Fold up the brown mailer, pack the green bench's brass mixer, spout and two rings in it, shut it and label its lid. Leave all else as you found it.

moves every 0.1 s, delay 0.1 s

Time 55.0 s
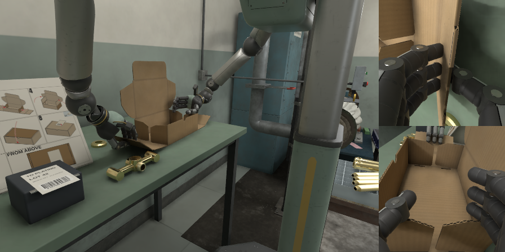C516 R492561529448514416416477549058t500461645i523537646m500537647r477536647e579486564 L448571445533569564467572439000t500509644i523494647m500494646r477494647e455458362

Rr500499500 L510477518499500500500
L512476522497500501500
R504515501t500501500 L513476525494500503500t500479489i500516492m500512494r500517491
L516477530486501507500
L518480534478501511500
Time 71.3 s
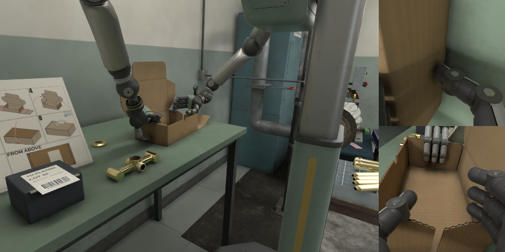C516 R492561529448514416416477549057t500462645i523537646m500537647r477537647e579487564 L461579471520589540458545421010t500498640i523471646m500471646r477472646e449464387

L501519501
Rt500495500 L501520501
hold
Rt500495501
Rr500498500
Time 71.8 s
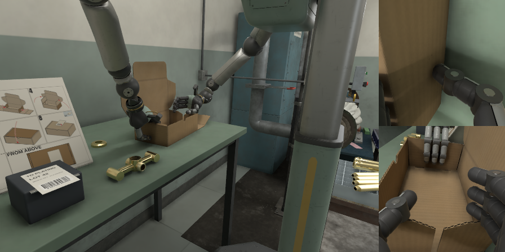C516 R492561529448514416416478549058t500462645i523537646m500537647r477536647e578487564 L461579471520590540458545421010t500498640i523470646m500470646r477471646e449464388

hold
hold
Rt500496500
hold
hold
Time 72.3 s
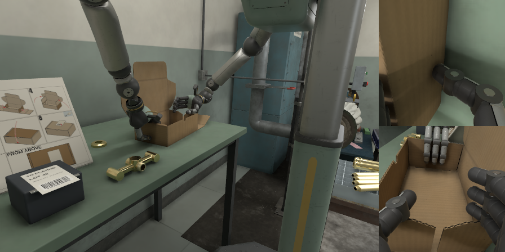C516 R492561529448514416416478549058t500461646i523537646m500537647r477536647e579487564 L461579471520590540458544421010t500498640i523470646m500470646r477471646e449464388

Rt500496499 L501520501
Rr500499499
hold
L502521500
hold
Rr500500501
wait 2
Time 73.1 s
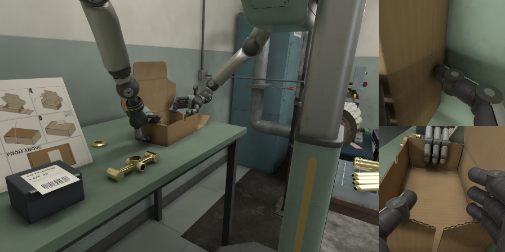C516 R492561529448514416416478549057t500462645i523537646m500537647r477537646e578487564 L461579471520590540458545421010t500498640i523470646m500470646r477471646e449464388

Rt500494500
hold
hold
L501510500500500499500t500499501i500505500m500505500r500505500
L500501501500500500500t500499500i500502500m500502500r500502500
L501499503t500500499i500499500m500499500r500499500
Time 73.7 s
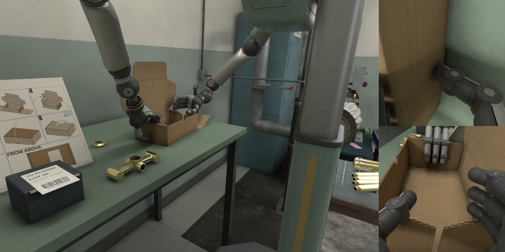C516 R492561529448513416416478549058t500461645i523537646m500537647r477537647e579487564 L461579471519590539458544421010t500499641i523471646m500471646r477471646e449464388

Rt500495501 L502499504t500500499m500498500
Rt500496501 L503498506t500500499i500498500m500498500r500498500
Rt500497501 L503497508t500500499i500498500m500498500r500498500
Rr500501500 L504493509t500501499i500496500m500496500r500497500
R505514500t500499500m500499500 L505488510499500500500t500509500i500492500m500493500r500492500e497492507
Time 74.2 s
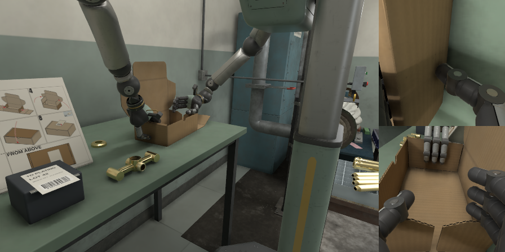C516 R491561529448514416416478549060t500459645i523537646m500537647r477536647e579486564 L461577472519590539458544421018t500503642i523468646m500468646r477468646e449463387

R504507499498499497500t500504499i500498500m500498500r500498500 L506478509491500504500t500520501i500489500m500491500r500488500e493482520
R503498499500499499500t500507499i500496500m500496500r500496500 L505467506482500509500t500527501i500489501m500489500r500484500
R503486502502500503500t500507499 L504460504478500512500t500532500r500491500
R507475506506501506500i500499500m500499500r500497500e522481515 L504459504479500512500t500526499i500497500r500498500
R515479517516498510500t500498500i500502500m500502500r500502500e520469520 L508464509483500510500t500508501i500501500r500503500
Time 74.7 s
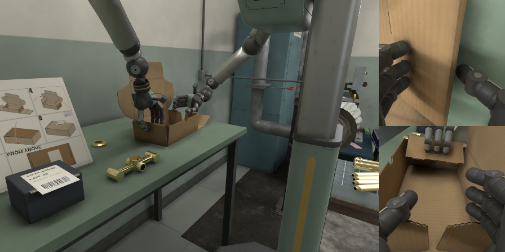C516 R492558530447515416416474548051t500465645i523534646m500534647r477534647e585481569 L463562475508599515455517413061t500534644i523455647m500456646r477453646e445450405

R523488528526493512500i500503500m500503500r500503500 L512472516488500507500t500498501r500504500
R525495534531488512500 L517485526493501504500t500494501m500501500r500503500
R524497536532485512500 L519497533t500495501i500502500m500502500r500503500
R523500537531482512500 L516514528500500500500i500502500m500503500
R523504536530480512500 L511528517i500503500m500503500r500503500e513517523
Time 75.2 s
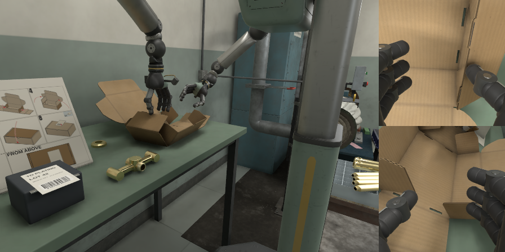C516 R503553548455545423422438509056t500462645i523536646m500536647r477536647e589459580 L470554488500600500453500412062t500536645i523457647m500456646r477458646e450449428

R520512535530478514500 L506540507i500503500m500503500r500503500
R517522534530476515500 L503548501i500503500m500503500r500503500
R514529534530474516500 L500553496t500510503i500503500m500503500r500503500
R511529532527473515500e482502497 L499545499t500508502i500503500m500503500r500503500
R507518519517483509500e489506498 L500530499t500506501i500503500m500503500r500503500
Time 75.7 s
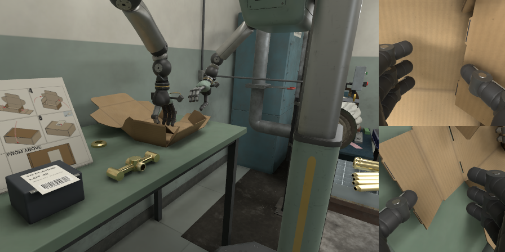C516 R513564568468572439454432443057t500462645i523536646m500537647r477536647e582452581 L472575493500600499454499411055t500533645i523461647m500460646r477461646e457462435

Re496505499 L502520498i500503500m500504500r500504500
R502499499501499500500 L502509498i500504500
Lt500499500
Li500501500
Lt500492499i500503500m500503500r500503500
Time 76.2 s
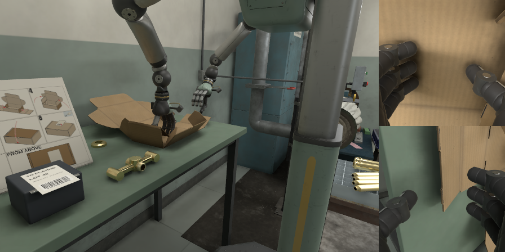C516 R514567572470576443465435432057t500462645i523536646m500537647r477536647e581453581 L472581493500600500454500411056t500537645i523465646m500464646r477465646e458464435

Lt500487498i500506500m500506500r500506500
Lt500483496i500508499m500508499r500507499
R498493489504501498500t500496500i500503500m500503500r500503500 L500505497t500477494i500512498m500512498r500512498
R492480471510502494500t500493500i500507500m500506500r500507500e513482505 L499500498t500477492i500515497m500515497r500515497
R488471459514502491500i500506500m500506500r500506500e513478504 L500492500499501500500t500481494i500515498m500515498r500514498
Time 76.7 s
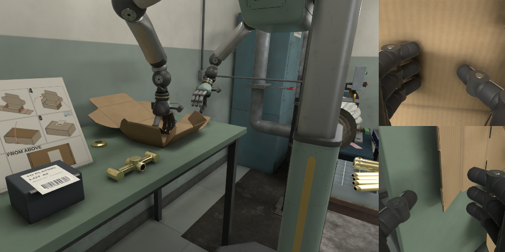C516 R513566569472580446462439430059t500461645i523538646m500538647r477538647e584449582 L472581494500600501454501411030t500519641i523472645m500472645r477473645e458464435

R487469455516502490500e499479503 L505483504500503500500t500486495i500512498m500512498r500512498
R485472454516502490500e481483501 L507474505500503501500t500493500i500508500m500508500r500508500
R483477455516501491500e465486498 L505468502499502501500t500518508i500494503m500495503r500494503
R480481454516500491500e450488493 L501463500e492476499
R483486462513500492500 L498468497
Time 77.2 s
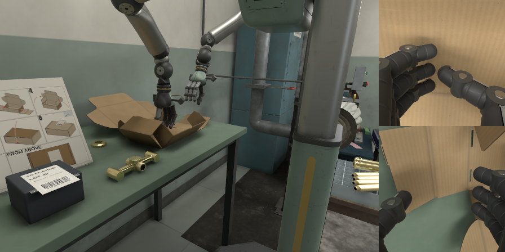C516 R506552545485595474452470418069t500456645i523542646m500543647r477542647e573439581 L474569495499600500450500413012t500512641i523482645m500482645r477483645e455456436

R491493481 L498484497m500497501
hold
L502499500
R502499500500500500500
R498497493502500499500 L500493498
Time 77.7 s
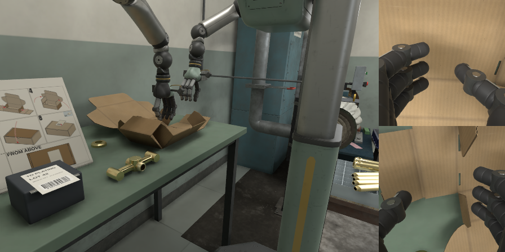C516 R503549538490598482451480415069t500456645i523542646m500543647r477543647e566438580 L474563495500600500450500413029t500524645i523477646m500477646r477478646e454453435

R492494483505500497500 L499485497
R492494483505500497500 L498474495
L497465492501501500500
L495465482504500506500
L494470470508500513500
